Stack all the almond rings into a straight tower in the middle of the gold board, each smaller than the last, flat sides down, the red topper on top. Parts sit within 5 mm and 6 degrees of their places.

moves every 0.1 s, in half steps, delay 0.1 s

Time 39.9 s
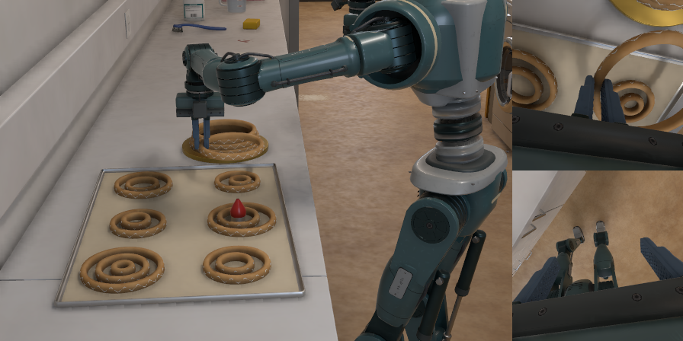C522 R565621740499600500557500582110e619577792 L464655680500600500600500508011e488596609

L487480608500472500500
L487486610500472500500
L487498608500470500500
L489510606502470500500
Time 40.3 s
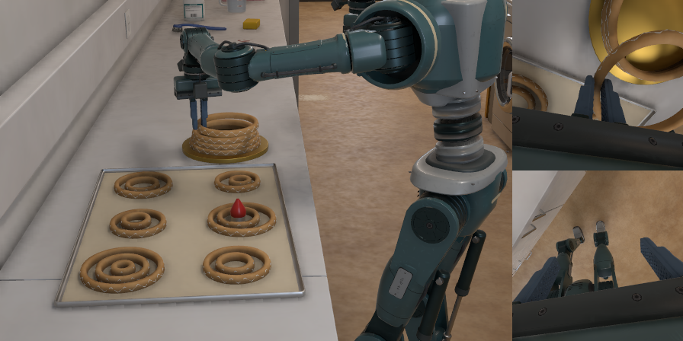C522 R565621740499600500557500582110e619577792 L461652703501600499595500530011e488596634

L492524578502478502500
L495532550500484502500
L495526522500490502500
hold
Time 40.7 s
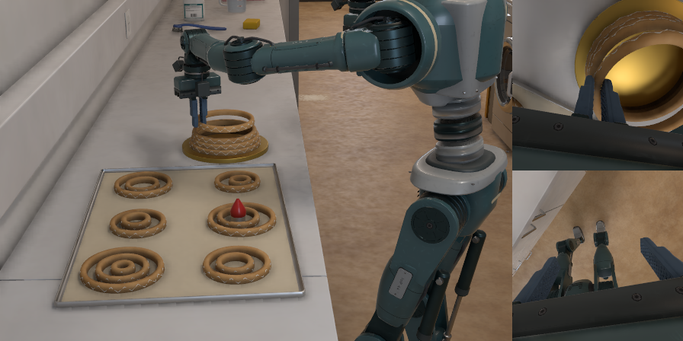C522 R565621740499600500557500582110e619577792 L460657716500600499590500543011e492598648

hold
hold
hold
hold
L500502500
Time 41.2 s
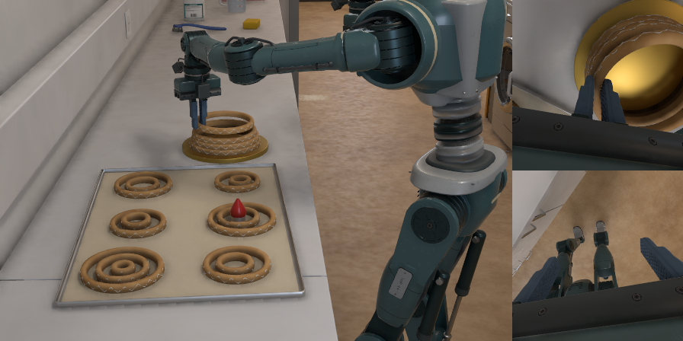C522 R565621740499600500557500582110e619577792 L460658716500600500590501543011e492598648

L500504500
L500506502
L498508502
L498508502
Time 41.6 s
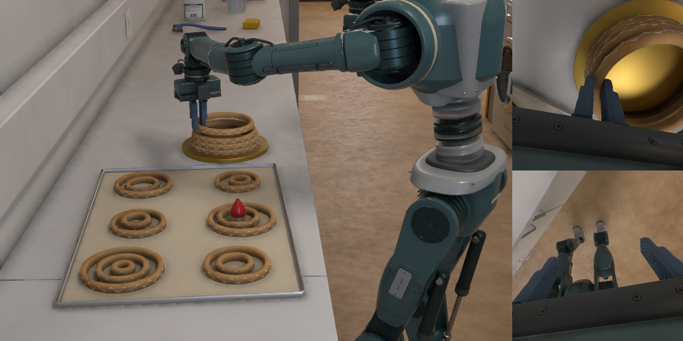C522 R565621740499600500557500582110e619577792 L460659716500600500590501543011e492598648

L500508500
L502508500
L500504500
hold
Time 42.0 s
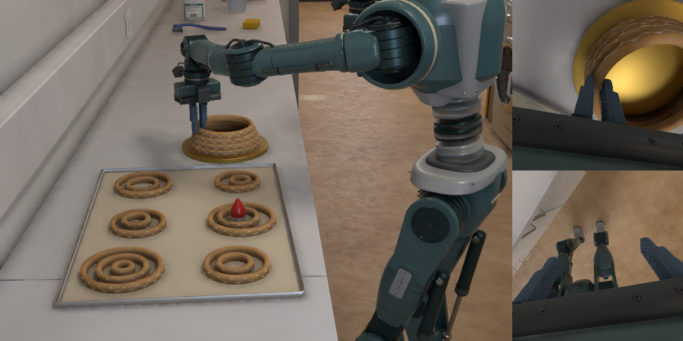C522 R565621740499600500557500582110e619577792 L460661716500600500591500543011e492599648

hold
hold
L500500500500500498509
hold
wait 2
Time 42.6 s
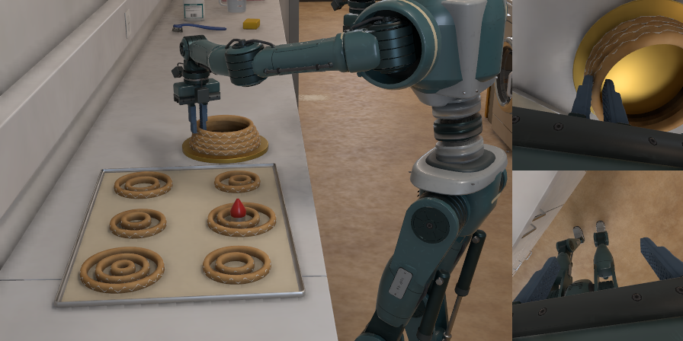C522 R565621740499600500557500582110e619577792 L460661716500600500590500543020e492599649

L502492500
L500476500
L498466482
L497464452500502500500
